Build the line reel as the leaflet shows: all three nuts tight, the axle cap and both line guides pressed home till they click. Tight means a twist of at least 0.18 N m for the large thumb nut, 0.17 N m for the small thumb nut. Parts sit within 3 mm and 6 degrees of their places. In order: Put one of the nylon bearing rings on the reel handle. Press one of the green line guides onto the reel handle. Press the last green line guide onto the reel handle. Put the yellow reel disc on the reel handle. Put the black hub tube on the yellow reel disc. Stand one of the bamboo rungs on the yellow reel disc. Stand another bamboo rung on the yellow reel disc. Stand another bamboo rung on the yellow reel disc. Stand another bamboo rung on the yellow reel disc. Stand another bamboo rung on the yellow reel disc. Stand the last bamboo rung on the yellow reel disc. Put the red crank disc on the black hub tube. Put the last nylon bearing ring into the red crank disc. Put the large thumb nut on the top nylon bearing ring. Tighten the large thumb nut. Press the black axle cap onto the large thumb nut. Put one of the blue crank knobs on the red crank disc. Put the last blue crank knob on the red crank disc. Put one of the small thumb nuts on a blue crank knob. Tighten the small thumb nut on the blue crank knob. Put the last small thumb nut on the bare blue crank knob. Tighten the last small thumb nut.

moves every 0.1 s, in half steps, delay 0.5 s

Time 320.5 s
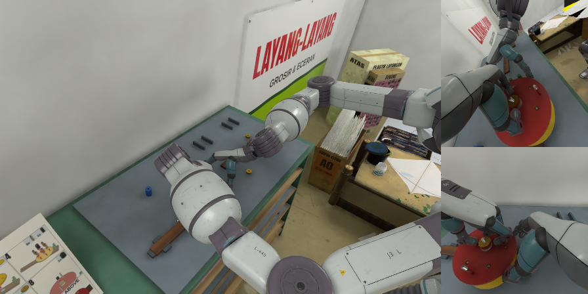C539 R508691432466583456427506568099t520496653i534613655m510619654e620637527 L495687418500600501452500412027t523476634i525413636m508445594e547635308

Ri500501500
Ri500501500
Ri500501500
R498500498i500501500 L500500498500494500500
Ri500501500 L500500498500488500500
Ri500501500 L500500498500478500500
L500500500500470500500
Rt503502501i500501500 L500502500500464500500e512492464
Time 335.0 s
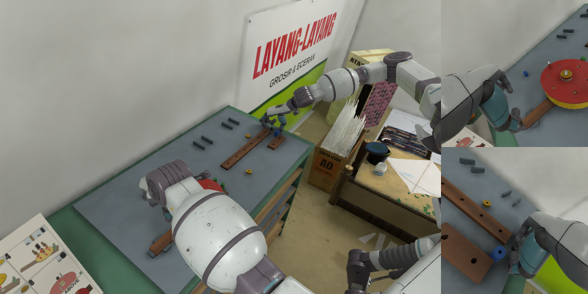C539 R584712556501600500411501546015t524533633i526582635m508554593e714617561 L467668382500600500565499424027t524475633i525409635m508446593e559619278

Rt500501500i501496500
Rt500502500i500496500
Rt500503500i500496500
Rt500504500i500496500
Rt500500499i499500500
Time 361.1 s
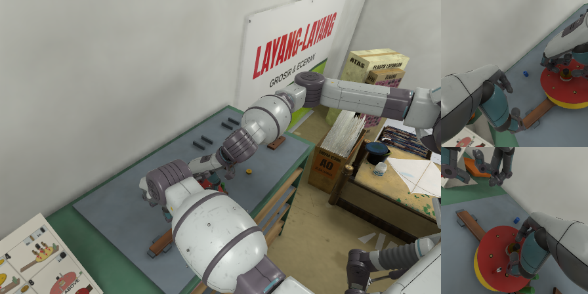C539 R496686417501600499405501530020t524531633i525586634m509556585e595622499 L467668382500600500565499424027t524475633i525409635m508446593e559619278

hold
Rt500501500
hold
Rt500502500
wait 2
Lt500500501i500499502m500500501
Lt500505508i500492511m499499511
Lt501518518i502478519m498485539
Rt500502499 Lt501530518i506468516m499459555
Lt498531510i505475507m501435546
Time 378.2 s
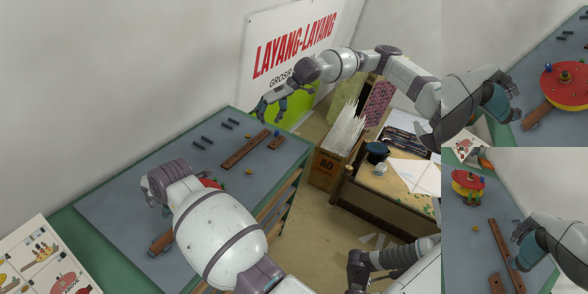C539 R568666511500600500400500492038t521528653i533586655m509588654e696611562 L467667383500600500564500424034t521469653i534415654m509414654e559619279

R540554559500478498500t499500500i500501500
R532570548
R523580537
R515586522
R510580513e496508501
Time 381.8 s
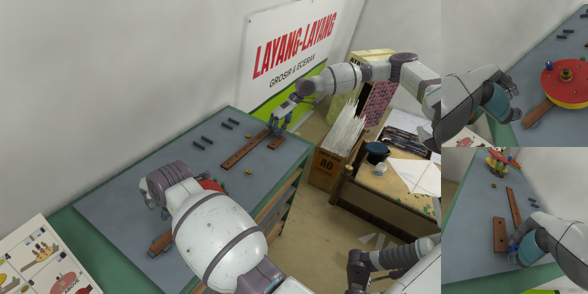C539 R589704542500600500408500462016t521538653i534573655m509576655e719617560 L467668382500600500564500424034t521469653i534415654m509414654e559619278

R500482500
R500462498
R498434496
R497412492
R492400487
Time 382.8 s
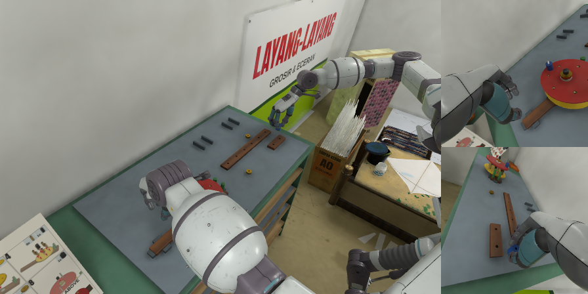C539 R588691542500600500408500462014t522539653i534573654m509576654e721615560 L467668382500600500564500424034t521469653i534415654m509414654e559618278

R449462416500508500500
R446480410500508500500
R444492406500508500500e420494504
R446496404500506500500e413492501
R446498406500506500500e407494496
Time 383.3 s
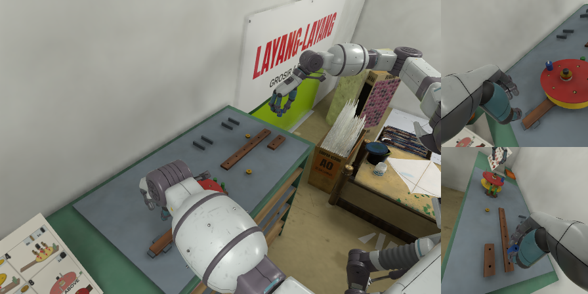C539 R582666531500600500407500463014t522540653i534573654m509575654e717610561 L467668382500600500564500424034t521469653i534415654m509414654e559619278

R446502404500506500500e406500494
R444498404500506502500e402498488 L498496500500500500500
R446504406500508502500e399500483
R446498406500508502500e401498478
R446500406500506500500e400496474 L500498500
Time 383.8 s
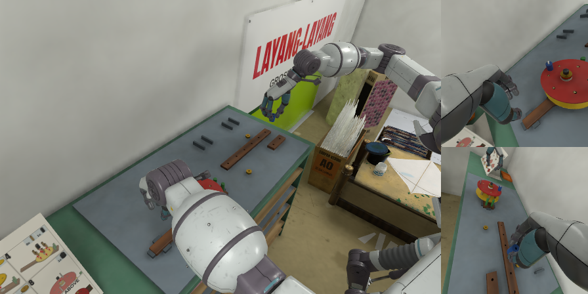C539 R568660507501600500405500470014t522540653i534573654m509575654e696609562 L466668382500600500564500424034t521469653i534415654m509414654e559619278

R446502406500506500500e395498467
R446500406500506502500e396500461
R446500404500506502500e400500458
R446498404500508502500e399496450
R446500406500508502500e400498444
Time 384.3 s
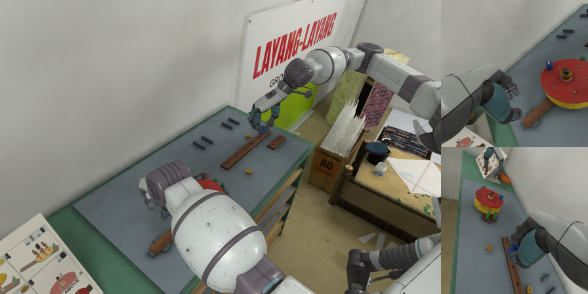C539 R553661482501600500403501477014t522540653i534573654m509575654e670608558 L466668382500600500564500424034t521469653i534415654m509414654e559618278

R446498406500506502500e406498441
R446502406500506500500e407500435
R446500404500508502500e411498431
R446500404500508502500e414498426
R446502406500508502500e420498423
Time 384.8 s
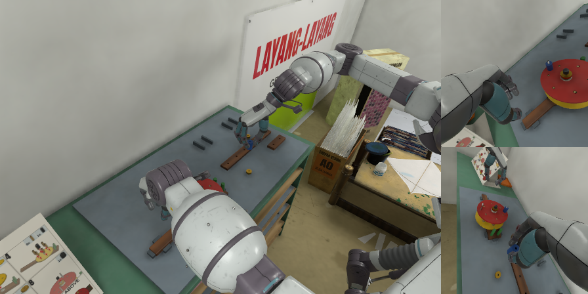C539 R539661456501600500402501483014t522540653i534573654m509575654e642608547 L467668382501600499564499424034t521469653i534415654m509414654e559619278

R446504406500508502500e423500417
R446510408500508502500e429504416
R453520417500506502500e440510423
R461530430e454516435
R475532459
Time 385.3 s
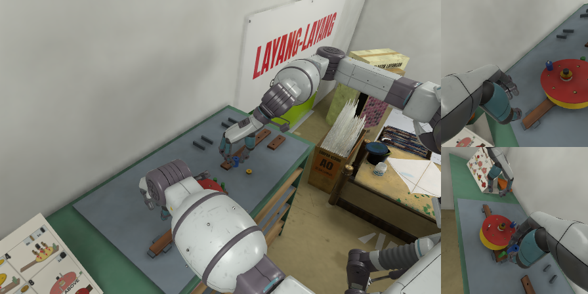C539 R524661431501600499401501489014t522540653i534573654m509575654e617607529 L467668382500600500564499424034t521469653i534415654m509414654e559619278

R490534485
R498522500
hold
hold
hold
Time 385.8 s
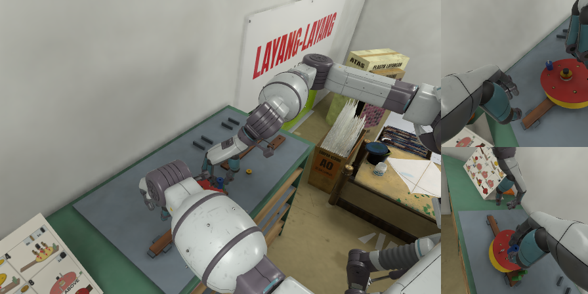C539 R511665408501600500400501495014t522540653i534573654m509575654e599609508 L466668382500600500564499424034t521469653i534415654m509414654e559619278

Rt501508498i499497499m499495498
hold
hold
R500502500
R498506498
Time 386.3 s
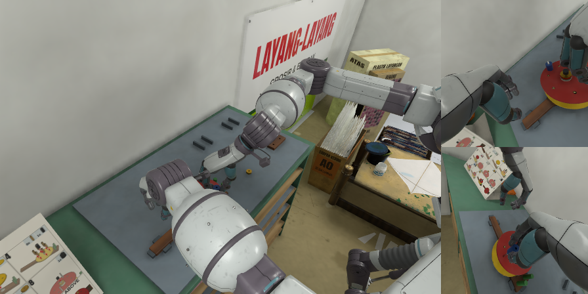C539 R510669406500600500400500495014t522540653i534573654m509575654e598612506 L467668382500600500564500424034t521469653i534415654m509414654e559619278

R498510498
R498510498
R498508500
R500506500
R500506500
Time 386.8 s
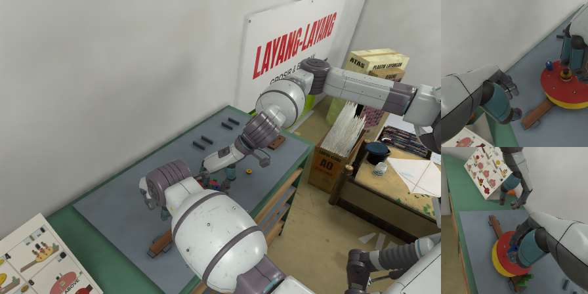C539 R510670406500600500400500495014t522540653i533573654m508575654e598612506 L467668382500600500564500424034t521469653i534415654m509414654e559619278

R500508500
R500512500
R500512500
R500512500
R500510500
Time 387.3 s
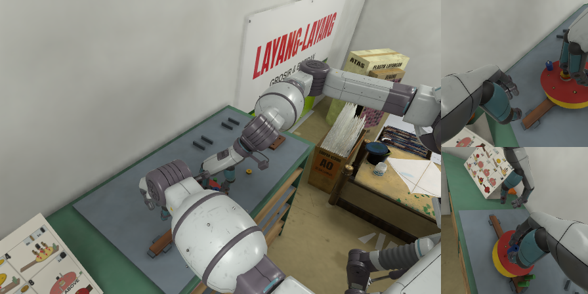C539 R509672406500600500400500495014t522540653i533573654m508575654e598613505 L467668382500600500564499424034t521469653i534415654m509414654e559619278

R500512500
R500512500e500500500
R500512500
R500512500
R500512500
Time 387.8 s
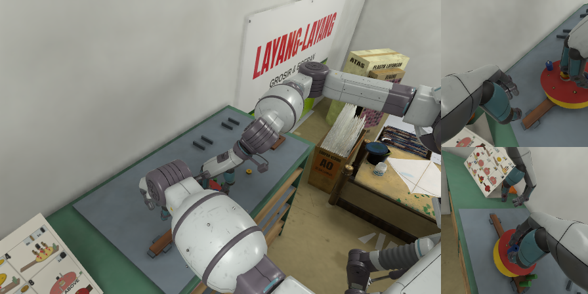C539 R509675406500600500400500495014t522540653i533573654m508575654e598615505 L467668382500600500564500424034t521469653i534415654m509414654e559619278

R500512500
R500512500
R500512500
R500510500
R500510500
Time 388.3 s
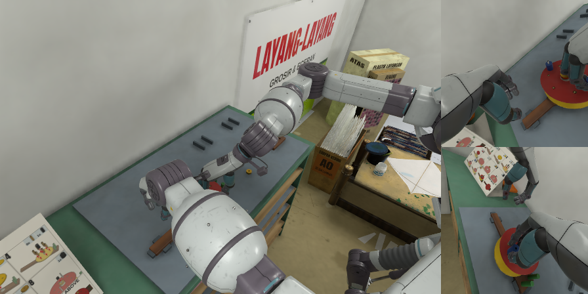C539 R509678405500600500400500495014t522540653i533573654m508575654e598616505 L467668382500600500564500424034t521469653i534415654m509414654e559619278

R500512500
R500510500
hold
hold
Rt500506499i500498500m500497499
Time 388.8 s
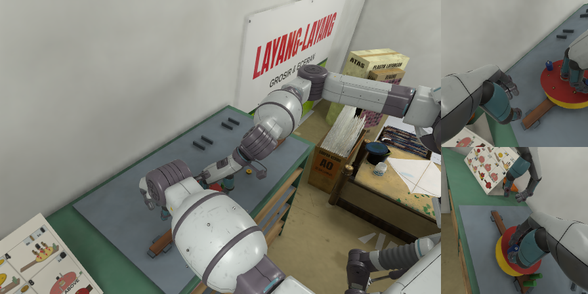C539 R509681405500600500400500495014t522540653i533573654m508575654e598618505 L467668382500600500564500424034t521469653i534415654m509414654e559619278

Rt500502500i500499500m500499500
Rt500499500i500501500m500501500
hold
Rt500499500i500501500m500501500
Rt500499500i500501500m500501500
Rt500496500i500504500m500504500
Rt500492500i500510500m500509500
Ri500510500
Rt500496500
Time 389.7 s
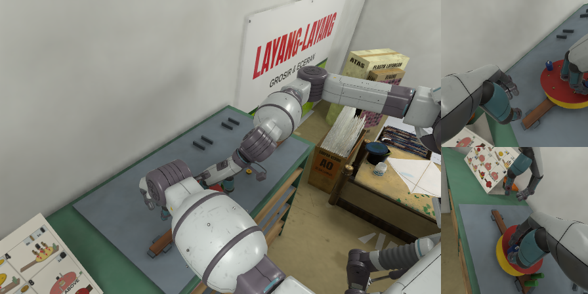C539 R509683406500600500400500495016t521538653i534574654m508576654e598619505 L467668382500600500564500424034t521469653i534415654m509414654e559619278

Rm501502500
hold
hold
hold
hold
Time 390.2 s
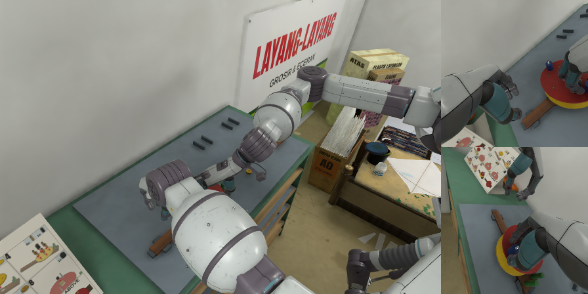C539 R509683406500600500400500495033t521531653i534584654m508585654e598619505 L467668382500600500564500424034t521469653i534415654m509414654e559619278

hold
R500484500
R500466500e498478500
R500446500e498464500
R500436500e498460500
R500442500
R500460500
R500478500
hold
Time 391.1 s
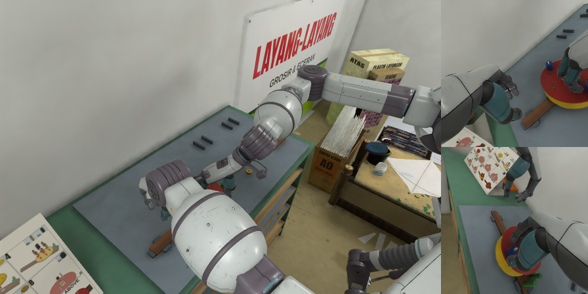C539 R509679406500600500400500495035t521530653i534585655m509586654e598617505 L466668382500600500564499424034t521469653i534415654m509414654e559619278

hold
hold
Rt500499501i500502501m500499500
Rt500490502i498513503m499491495
Rt500474502i494528502m498474473
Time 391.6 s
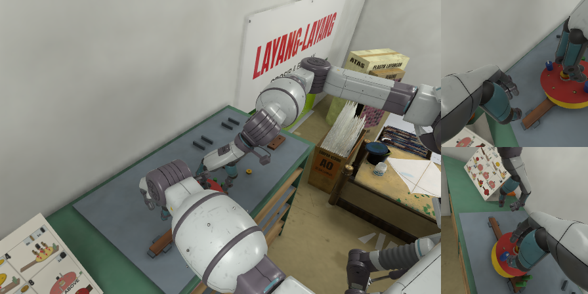C539 R509667405500600499400500495035t521530653i534585655m509586654e598610505 L467668382500600500564500424034t521469653i534415654m509414654e559619278

Rt501467500i491533499m498472454
Rt501467497i493528496m498482453
Rt500478496i495518496m501493467
Ri496509497m502497487
Ri497504499m501499493
hold
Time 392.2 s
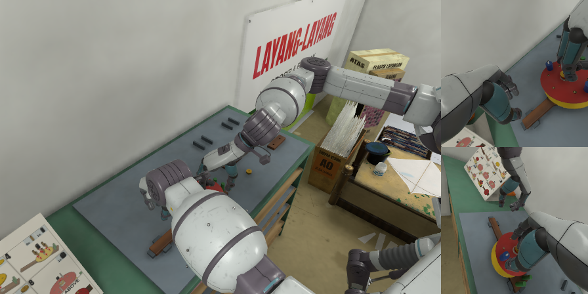C539 R509667405500600500400500495051t521514656i530605658m509566638e598610505 L467668382500600500564500424034t521469653i534415654m509414654e559619278

Rm500501497
R500500502t500507502i499491502
R508500513500498500500t500511502i499488502
R516498530500494500500t500513501i499487501
R529498553500490500500t500512500i500489500e537496554
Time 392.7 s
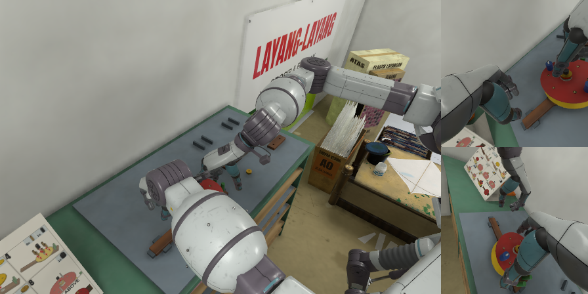C539 R509667405500600500400500495085t521486652i522630653m508554595e598610505 L467668382500600500564500424034t521469653i534415654m509414654e559619278

R539496570500484500500t500510500i500490500e553496572
R542496579498482498500t500510500i500489499e562500577
R544496579498482498500t500509499i500489493e568502578
R544498579500482498500t501510494i502489488e567500570
R542498579500482498500t502511487i503491484e571500568
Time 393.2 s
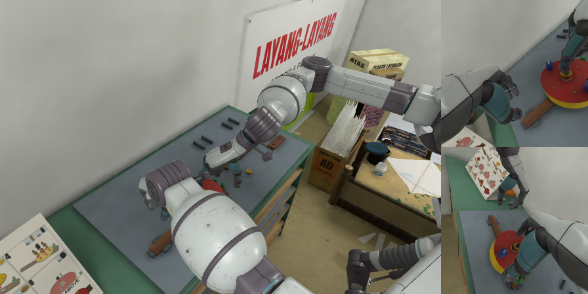C539 R512667410500600500400500492067t521498654i521616655m508554593e600610508 L466668382500600500564500424034t521469653i534415654m509414654e559619278

R542496579500482498500t502511483i503491487e573500563
R544496579500482498500t501507486i501497493e574500559
R544498579500482498500t501506492i501496498e578500559
R542500579498482498500t500504497i500497500e577502553
R542510577500482498500e576508547
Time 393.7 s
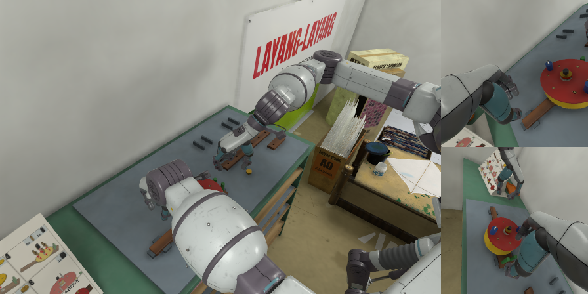C539 R523666430500600500403500476041t522514650i523597645m508554593e616610528 L467668382500600500564500424034t521469653i534415654m509414654e559619278

R540520576500480500500e576512541
R537538570500478498500t500501500e567518534
R534556562500480498500i500499499e558524527
R527566551500486498500t501503499i501497499m500500498
R521574542t500501500i500500499m500500499
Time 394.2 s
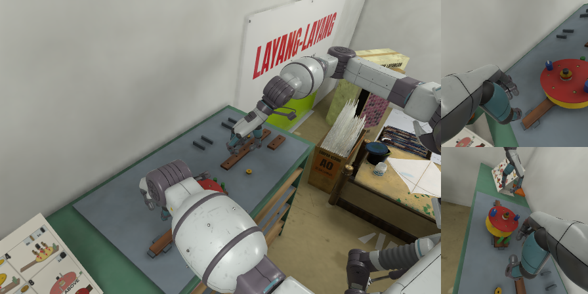C539 R535666452500600500408500460025t524526634i525589636m508554593e636610544 L467668382500600500564499424034t521469653i534415654m509414654e559619278

R518584530t500501500i500501500m500500501
R513586521m500500501e519536504
R508586513e512536500
R503584508e506536497
R502568502e499528496
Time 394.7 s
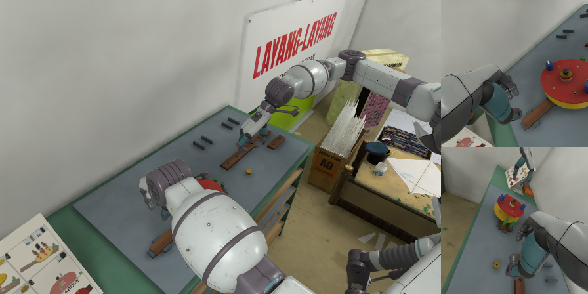C539 R543678468500600500416500446022t524528633i525586635m508555592e653616552 L467668382500600500564500424034t521469653i534415654m509414654e559619278

R500546500e498518496
R500522500e500508498
hold
hold
hold
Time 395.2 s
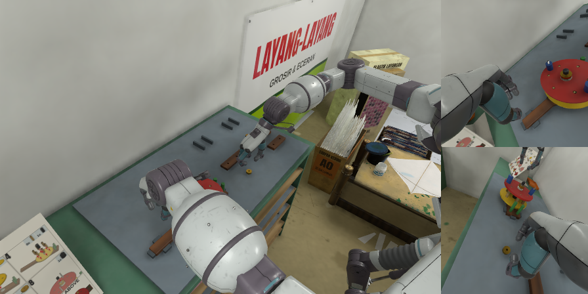C539 R546701472501600500416501446022t524529634i525588635m508555593e658626553 L467668382500600500564500424034t521469653i534415654m509414654e559619278

hold
R499514492
R498528484
R498536486
R497532494
R500522500
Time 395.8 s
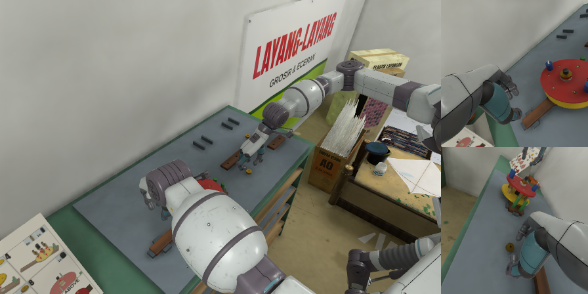C539 R546705472501600500416500446022t524529634i525588635m508555593e657628553 L467668382500600500564500424034t521469653i534415654m509414654e559618278

hold
R502502500i500500501
Rt500502500i500499501
Rt500505500i500496501
R500504500500500500500i500496501
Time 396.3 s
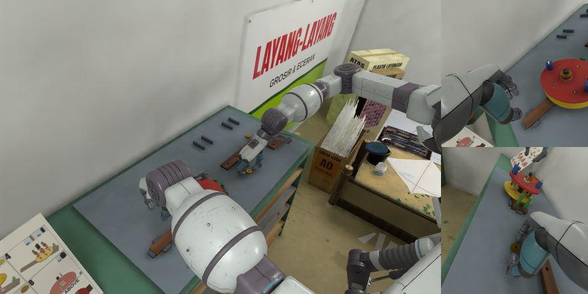C539 R546712470501600500416501446022t524529634i525588635m508555593e656632551 L467668382500600500564499424034t521469653i534415654m509414654e559618278

Ri500495501
Ri501495501
R502504502t500501500i501495500
Rt500502500i501495500
Rt500503500i500495500
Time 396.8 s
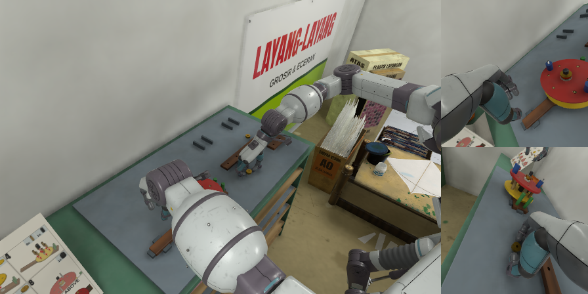C539 R546712470500600500416500446020t524531633i525587635m508555593e656632551 L467668382500600500564500424034t521469653i534415654m509414654e559618278

Rt500503500i500496501
Rt500499499i499500500
Rt500501498i500499499m500500498
Rt501504498i501497498m500499496
Ri501496498
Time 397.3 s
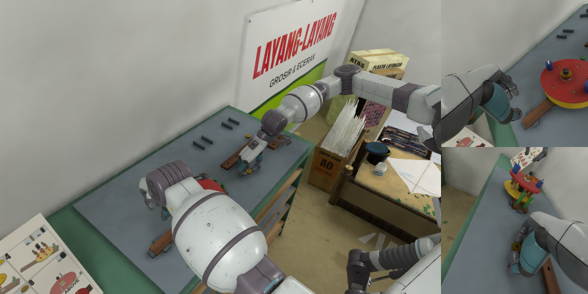C539 R546712470500600500416500446012t524535634i526579635m508555593e656632551 L467668382500600500564500424034t521469653i534415654m509414654e559619278

Rt501505499i501495499m500500496
Rm500500496
Rm500500496
Rt500505498i500495499m500500496
R500498500m500500496
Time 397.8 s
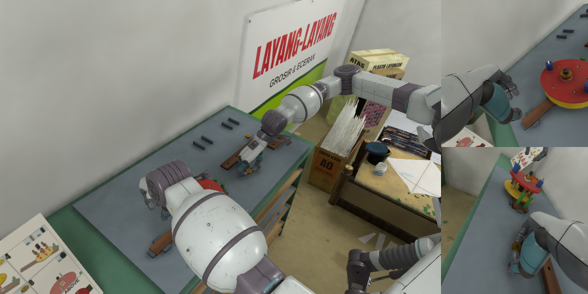C539 R546713470500600500416500446010t524536633i527578634m508554590e656632551 L467668382500600500564500424034t521469653i534415654m509414654e559619278

R500484500
R500466500i501495498m500500496e499478504
R496436499
R491412495
R482398488m500502498
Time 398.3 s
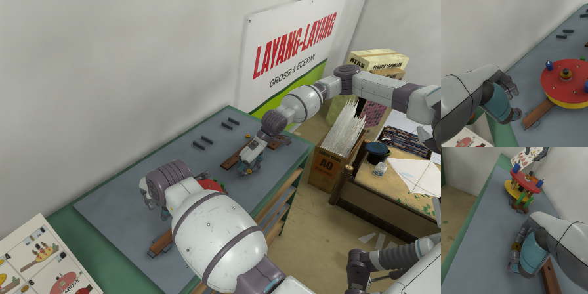C539 R546712470500600500416500446009t524536633i526577634m508554584e656632551 L467668382500600500564500424034t521469653i534415654m509414654e559618278

R475398481e473454495
R460406473e458456487 L500502500
R445416465e441460477
R432434454e425472465
R421452447e416478456
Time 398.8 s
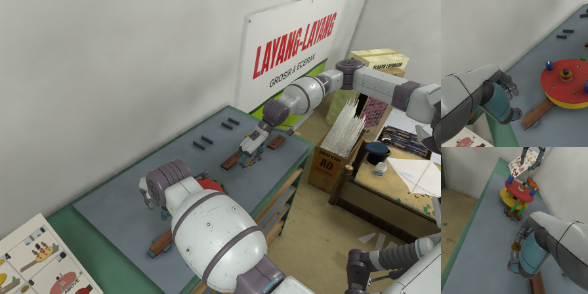C539 R545697469500600500416500446009t524536633i526577635m508554580e656627552 L467668382500600500564500424034t521469653i534415654m509414654e559619278

R414472442e411488447
R410488439e412498441
R410496439e415502436
R410500439e417502432
R410502439e423504429
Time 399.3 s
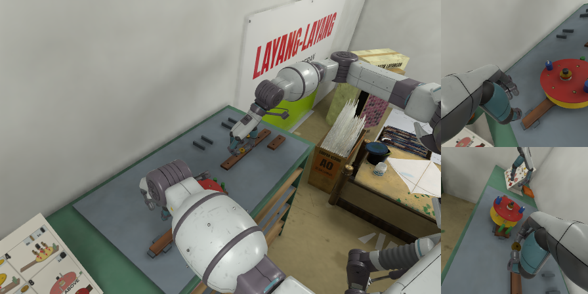C539 R531676460501600500416500446010t524536633i526577635m508556578e643616548 L467668382500600500564499424034t521469653i534415654m509414654e559619278

R410504439e426504425
R410502439e429504420
R414508440e433508418
R425512449e444510426
R441516461e460510441
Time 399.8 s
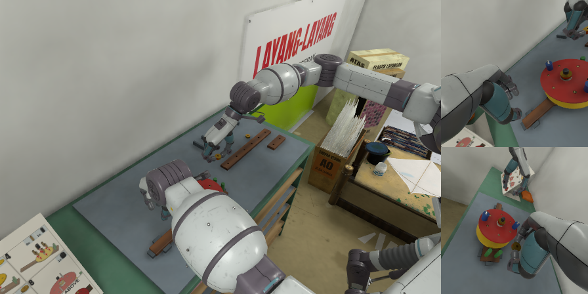C539 R507673444502600499416501446010t524536633i526577635m508556578e619615531 L467668382500600500564499424034t521469653i534415654m509414654e559619278

R467520480
R487520494
R498518502
hold
hold
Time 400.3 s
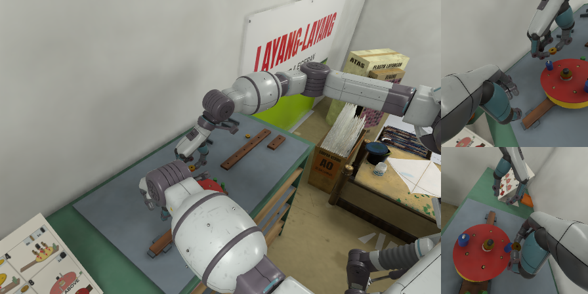C539 R485674429502600499416501446010t524536633i526577635m508556578e601616509 L467668382500600500564499424034t521469653i534415654m509414654e559619278

hold
hold
hold
hold
R500502500
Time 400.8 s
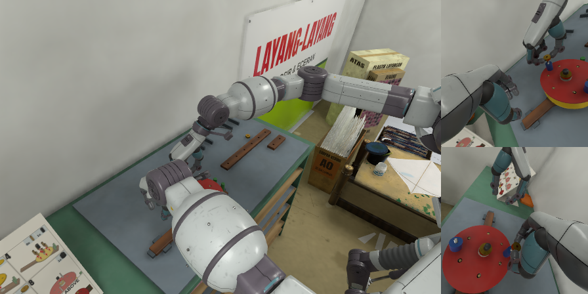C539 R482678427501600500416500446010t524536633i526577635m508556578e598619504 L467668382500600500564499424034t521469653i534415654m509414654e559619278

R500506500
R500510500498500500500
R500508500
R500506500
R500504500
R500506500
R500508500
